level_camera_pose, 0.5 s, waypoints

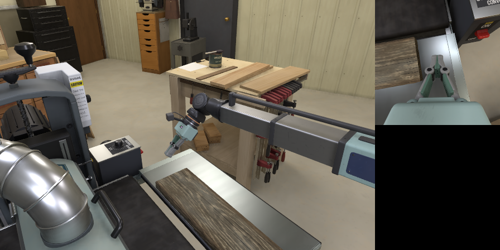R -83 577 851, -60 74 -31, -45 0 89, 0. Base. Camera 1497, -1 47 88, 100 2 0
R479644463440574469455500589000 B500500500

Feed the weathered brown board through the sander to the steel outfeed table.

R490646442448581475456500590000
